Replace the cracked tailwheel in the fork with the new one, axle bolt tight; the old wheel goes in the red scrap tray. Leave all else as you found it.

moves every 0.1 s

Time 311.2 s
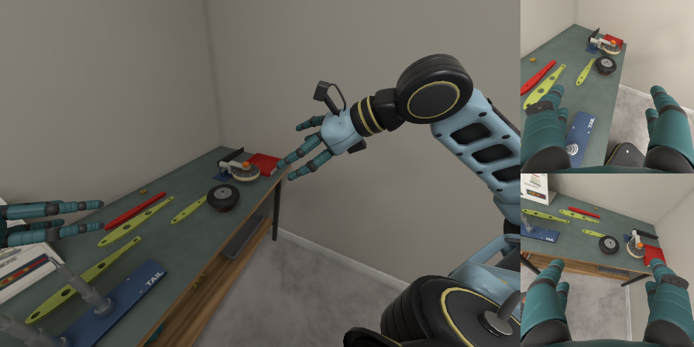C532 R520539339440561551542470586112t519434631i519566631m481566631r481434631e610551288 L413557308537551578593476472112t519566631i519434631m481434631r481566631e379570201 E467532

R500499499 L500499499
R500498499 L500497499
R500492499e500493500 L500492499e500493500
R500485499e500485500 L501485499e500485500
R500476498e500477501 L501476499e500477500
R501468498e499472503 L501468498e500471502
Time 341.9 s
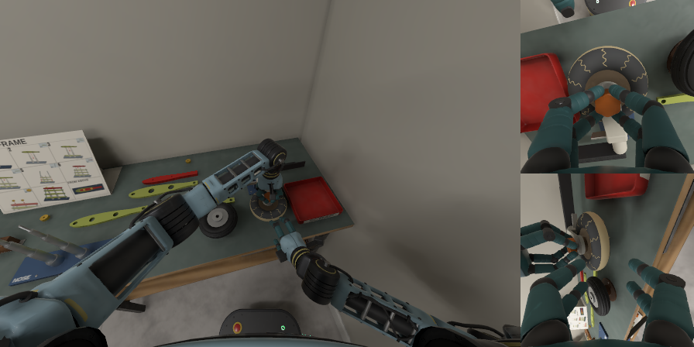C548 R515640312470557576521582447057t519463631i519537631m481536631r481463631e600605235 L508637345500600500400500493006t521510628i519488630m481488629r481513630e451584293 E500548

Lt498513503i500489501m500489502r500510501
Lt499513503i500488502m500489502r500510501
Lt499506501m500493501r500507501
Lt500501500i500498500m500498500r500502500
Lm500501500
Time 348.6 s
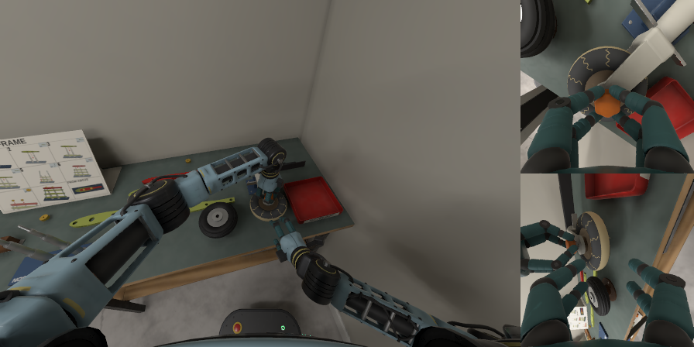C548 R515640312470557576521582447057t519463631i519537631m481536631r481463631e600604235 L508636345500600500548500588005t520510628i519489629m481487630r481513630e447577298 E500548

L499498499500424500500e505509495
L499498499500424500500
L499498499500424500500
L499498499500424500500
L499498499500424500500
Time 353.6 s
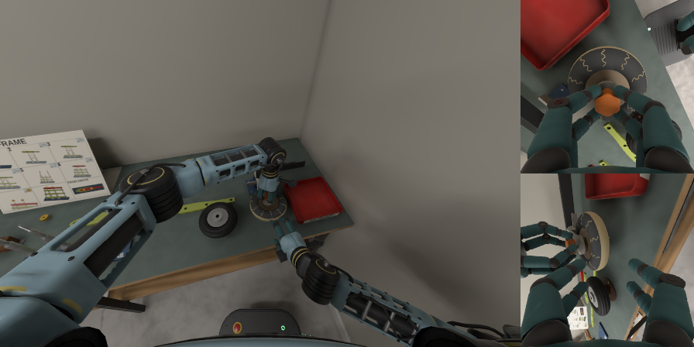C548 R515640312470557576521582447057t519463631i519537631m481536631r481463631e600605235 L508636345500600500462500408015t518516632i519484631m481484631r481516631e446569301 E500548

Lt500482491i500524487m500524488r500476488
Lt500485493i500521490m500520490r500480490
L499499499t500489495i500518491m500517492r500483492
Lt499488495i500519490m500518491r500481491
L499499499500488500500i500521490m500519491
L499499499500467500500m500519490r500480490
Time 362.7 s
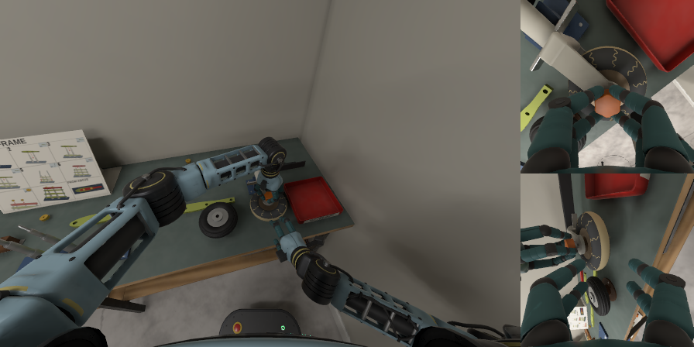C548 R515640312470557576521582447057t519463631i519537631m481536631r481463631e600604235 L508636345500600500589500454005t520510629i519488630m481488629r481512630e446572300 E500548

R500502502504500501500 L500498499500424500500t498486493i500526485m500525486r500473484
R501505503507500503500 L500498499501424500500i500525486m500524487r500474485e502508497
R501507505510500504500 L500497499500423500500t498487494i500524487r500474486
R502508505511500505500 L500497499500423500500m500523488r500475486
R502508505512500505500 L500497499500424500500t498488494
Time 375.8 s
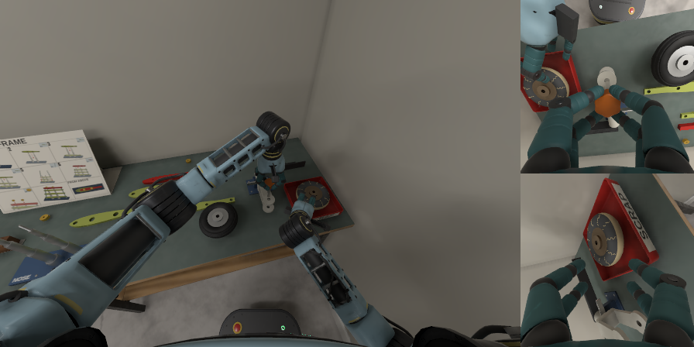C548 R539639335532560573474580445058t518463631i519537631m481537631r481463631e565618235 L508616345500600500400500492005t520510629i519488630m481488629r481513630e450577297 E500548

R467503465512478498500
R467505466512477498500
R466507466512476498500
R466507466512476498500
R465508466512476498500
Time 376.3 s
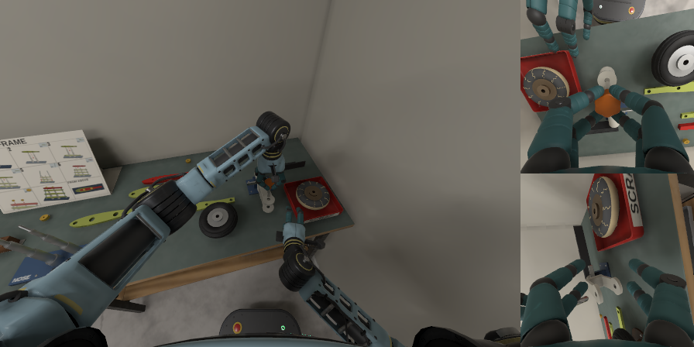C548 R526641323510547588492588454058t518463631i519537631m481537631r481463631e576615224 L508616345500600500400500492005t520510629i519488630m481488629r481513630e450577297 E500548

R465508468511476498500
R463509470511476498500
R461510472512476499500
R454511473512476501500
R448513474512476503500
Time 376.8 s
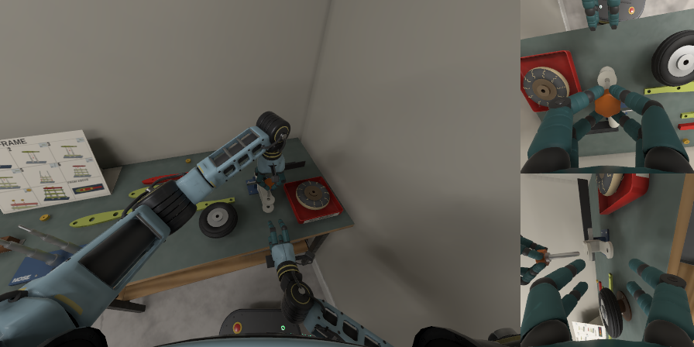C548 R510644312482533593505595468058t518463631i519537631m481537631r481463631e583612220 L508616345500600500400500492005t520510629i519488630m481488629r481513630e450577297 E500548

R441514476511476504500
R438515478511476504500
R436515481511475504500
R436515484511476504500
R443514491509479504500
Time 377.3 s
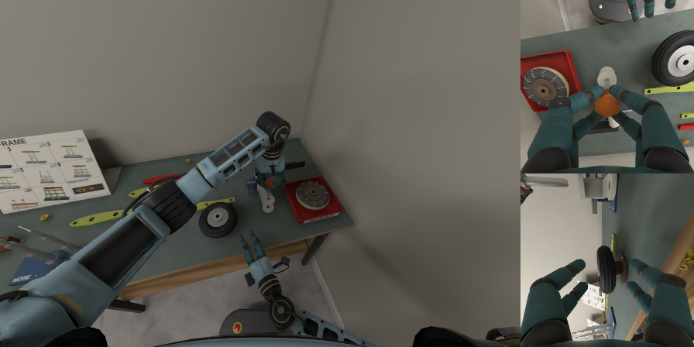C548 R487650305454517587508599485058t518463631i519537631m481537631r481463631e579615226 L508616345500600500400500492005t520510629i519488630m481488629r481513630e450577297 E500548

R452512500507484503500
R464510509
R474507514
R484504513
R491502507
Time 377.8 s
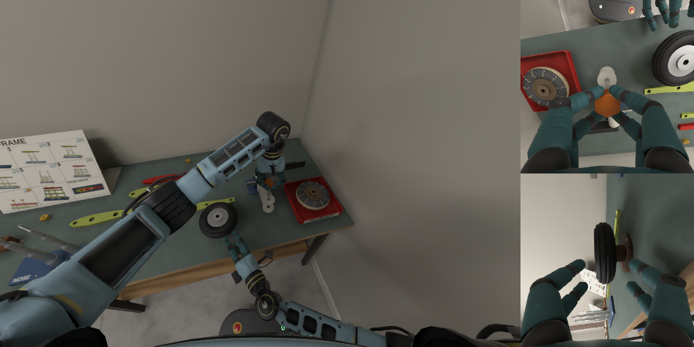C548 R474653308444512582507599490058t518463631i519537631m481537631r481463631e571618235 L508616345500600500400500492005t520510629i519488630m481488629r481513630e450577297 E500548

R496501503500499500500
hold
hold
hold
R494500508
R487500517
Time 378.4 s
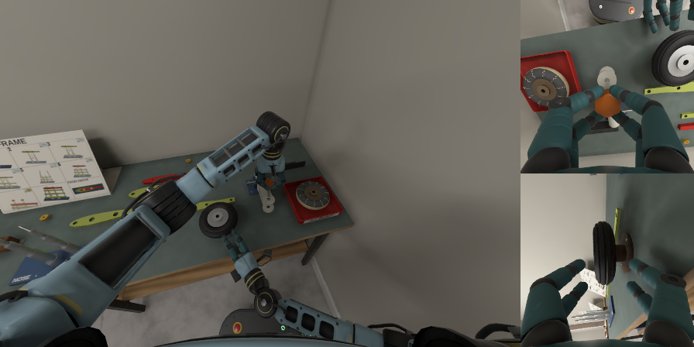C548 R473653309443512582507599490058t518463631i519537631m481537631r481463631e570618236 L508616345500600500400500492005t520510629i519488630m481488629r481513630e450577297 E500548

R482500525
R480501527
R482501524
R485500519
R489500515
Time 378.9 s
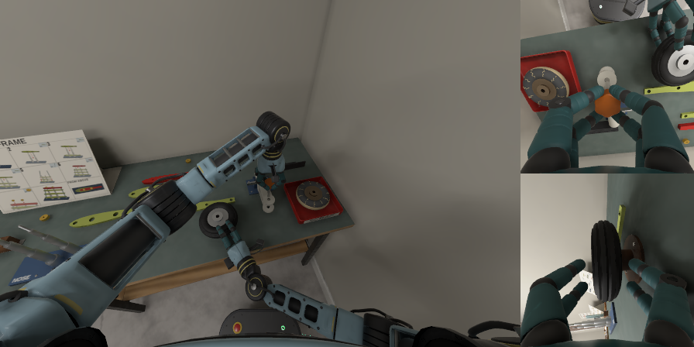C548 R467654318443512582507599491058t518463631i519537631m481537631r481463631e562618242 L508616345500600500400500492005t520510629i519488630m481488629r481513630e450577297 E500548

R491499512
R494500508
hold
hold
Rt500505500i500495500m500495500r500505500
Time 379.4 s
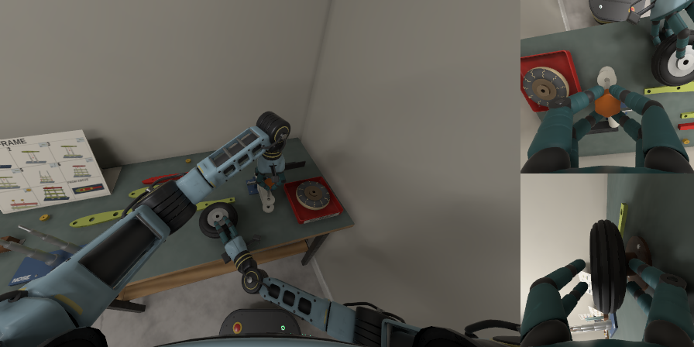C548 R464654322443512582507599490058t518463631i519537631m481537631r481463631e559618245 L508616345500600500400500492005t520510629i519488630m481488629r481513630e450577297 E500548

hold
Rt500505500i500495500m500495500r500505500
Rt500505500i500495500m500495500r500505500
Rt500505500i500495500m500495500r500505500
Rt500505500i500495500m500495500r500505500
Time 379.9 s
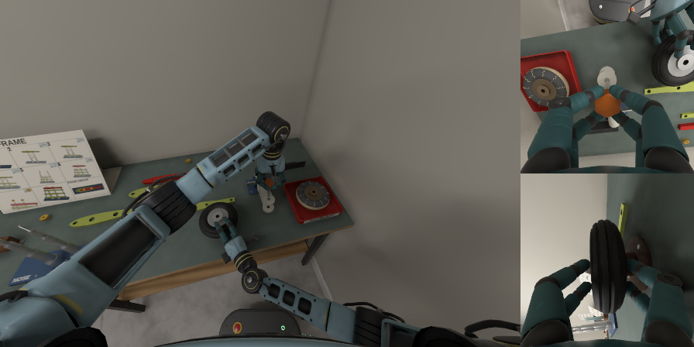C548 R464654322443512582507599490044t518470631i519530631m481530631r481469631e559618245 L508616345500600500400500492005t520510629i519488630m481488629r481513630e450577297 E500548

Rt500505500i500495500m500495500r500505500
Rt500505500i500495500m500495500r500505500
Rt500505500i500495500m500495500r500505500
Rt500499500i500499500m500499500r500505500
Rt500507498i500489497m500489497r500510497
Rt500520492i500470487m500470487r500529488
Rt500532485i500455474m500455474r500544475
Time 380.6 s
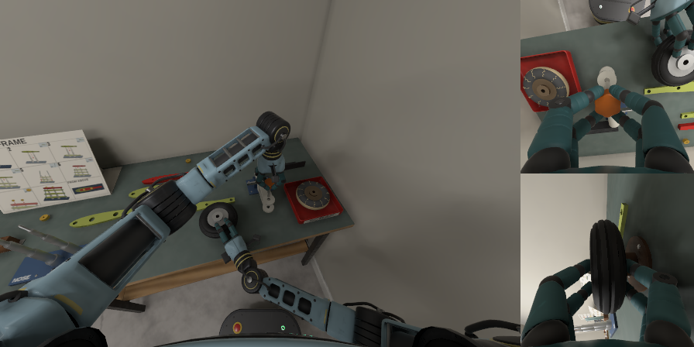C548 R464654322443512582507599490033t518476631i519525631m481525631r481476631e559618245 L508616345500600500400500492005t520510629i519488630m481488629r481513630e450577297 E500548

Rt500533483i500453470m500453470r500546470
Rr500545471
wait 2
R501496498
R504492498501501501500
R517489495502504502500
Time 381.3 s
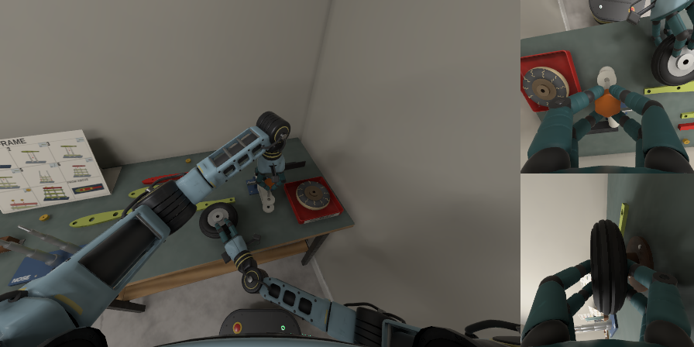C548 R465653322444512582507599490031t518478630i519525631m481524631r481477630e559618244 L508616345500600500400500492005t520510629i519488630m481488629r481513630e450577297 E500548

R531489491503508502500
R544490488504511502500t501530485i500453470m500453470r500544472
R551492487504512502500
R553492487504513502500
R552493488504513502500
